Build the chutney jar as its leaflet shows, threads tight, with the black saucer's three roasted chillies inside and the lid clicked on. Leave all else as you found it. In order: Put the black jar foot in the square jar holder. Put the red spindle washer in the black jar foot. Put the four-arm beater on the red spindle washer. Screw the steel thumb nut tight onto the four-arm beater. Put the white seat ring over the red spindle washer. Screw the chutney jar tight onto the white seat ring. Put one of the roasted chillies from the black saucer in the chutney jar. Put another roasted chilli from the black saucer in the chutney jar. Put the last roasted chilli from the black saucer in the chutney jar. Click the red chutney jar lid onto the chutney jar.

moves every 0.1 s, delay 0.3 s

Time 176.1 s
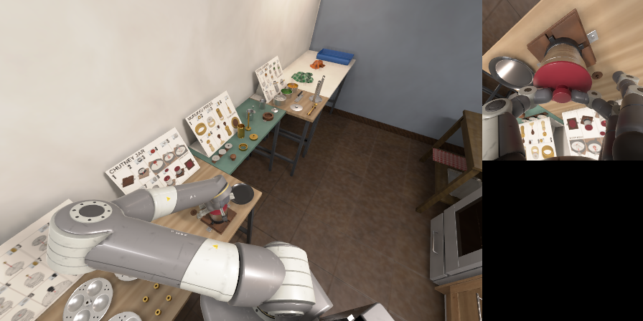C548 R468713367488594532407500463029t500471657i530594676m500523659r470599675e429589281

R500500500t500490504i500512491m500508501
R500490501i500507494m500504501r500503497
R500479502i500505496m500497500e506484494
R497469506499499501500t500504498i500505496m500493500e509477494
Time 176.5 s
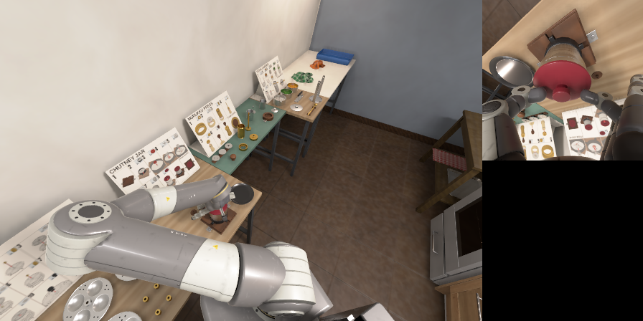C548 R468712367488594532407501463055t500461659i530617664m500540661r470617664e429589281

R493463511498499501500t500508497i500503497r500505496e512473497
R490462519496500501500r500506495e513473502
R489464523496500500500i500503497e513478506
R491470520496500500500i500504496r500505496e510484507
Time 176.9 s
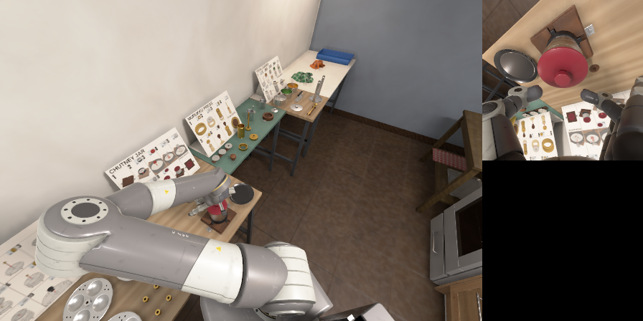C548 R467702369487594531407500462060t500456663i530622659m500539662r470615665e432583278

R493477514r500505496
R496488508499500500500r500505496
Rt500501500i500503497r500505495
hold
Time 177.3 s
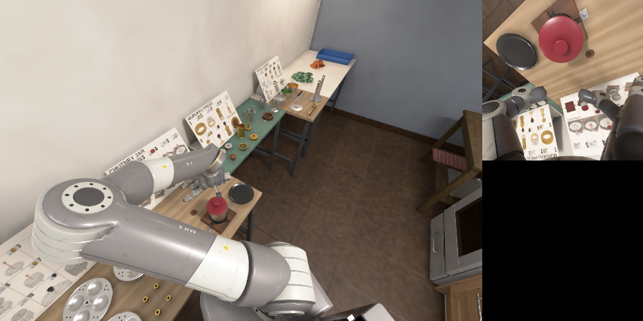C548 R463687377486596526407497462051t500462660i530621660m500536662r470619662e437573280

Rr500504496
Ri500503497
hold
hold
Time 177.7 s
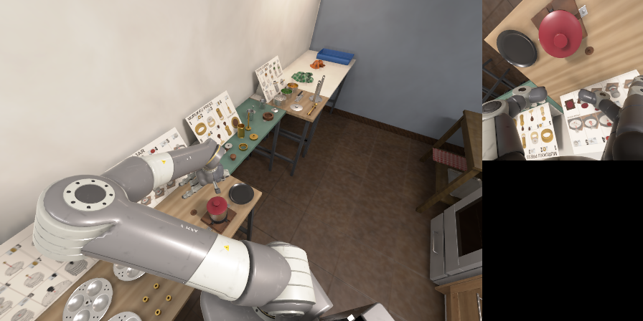C548 R462685378486596525407497462050t500462660i530621661m500536662r470621660e438571281

Ri500503497r500505496
hold
Ri500503497r500503497
Ri500506495
hold
Ri500507493
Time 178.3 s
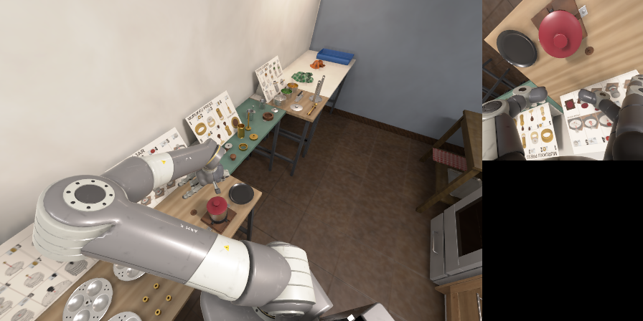C548 R462685378486596526407497462050t500463659i530618663m500536662r470625657e438572281

Ri500503497
Ri500502498
Ri500504496
hold
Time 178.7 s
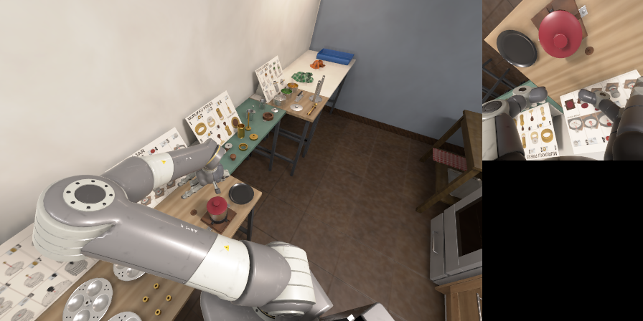C548 R462685378486596526407497462050t500463659i530623659m500536662r470625657e438572281

Ri500504496
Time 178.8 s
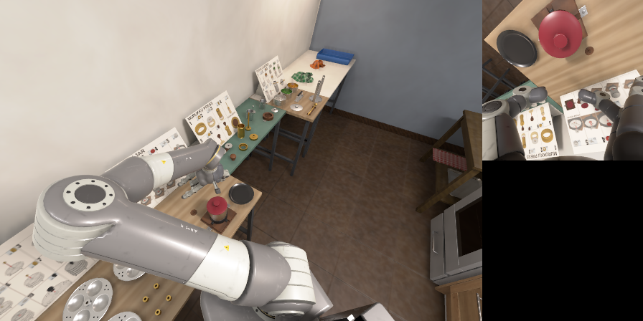C548 R462685378486596526407497462050t500463659i530622660m500536662r470625657e438572281

Ri500503497
hold
hold
Ri500503497
hold
hold
Ri500503497
hold
hold
Ri500503497
hold
Ri500503497
Ri500503497
Ri500506494
done
